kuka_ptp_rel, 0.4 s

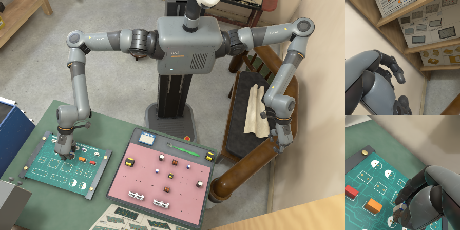R joints -34 76 14 111 51 -46 42, 448 -566 91, -1 0 -100, 93 -38 -1, 7, tips 17 33 123, 24 57 124, 6 55 124, -13 42 57. L joints -9 111 -9 130 53 -45 77, 511 378 183, 1 0 -100, -97 -26 -1, 11, tips 17 -28 107, 26 -65 109, 6 -44 75, -13 -40 66. Torso joints 656. Base. Camera 863 -225 1164, -48 13 -87, 11 99 8

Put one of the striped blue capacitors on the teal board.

R: PTP_REL {A1 1.70, A2 -2.19, A3 -4.26, A4 -4.26, A5 -1.11, A6 4.18, A7 -2.54}
R: GRIP(0.0)
L: PTP_REL {A1 -0.41, A2 1.87, A3 -0.34, A4 0.04, A5 0.05, A6 1.56, A7 1.25}
L: GRIP(10.8)
